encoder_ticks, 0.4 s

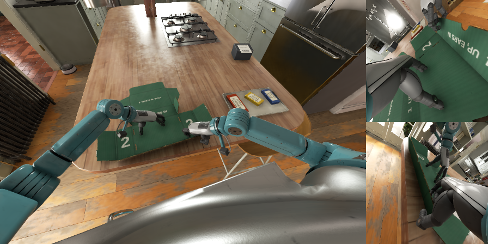R joints 8 49 -34 129 40 -57 4, 343 -156 954, 6 6 -100, 68 73 8, 28, tips 16 17 106, 16 77 107, 6 44 75. L joints 48 18 -58 77 69 -60 -40, 473 12 935, 2 -3 -100, -18 98 -3, 96, tips 16 10 122, 21 -103 125, 4 -106 125. Torso joints 429. Base. Head -18 55. Camera 100 -22 1475, 55 -18 -82, -31 -95 0
2135,2600,1661,3515,2498,1403,2091,28,16,17,106,16,77,107,6,44,75,2598,2253,1387,2928,2835,1361,1596,96,16,10,122,21,-103,125,4,-106,125,429,0,0,2048,1842,2673

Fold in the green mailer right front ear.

2243,2601,1645,3417,2644,1414,1973,28,15,17,106,16,77,107,6,44,75,2600,2240,1370,2901,2828,1346,1595,95,18,7,123,22,-105,125,7,-102,127,428,0,0,2048,1842,2673
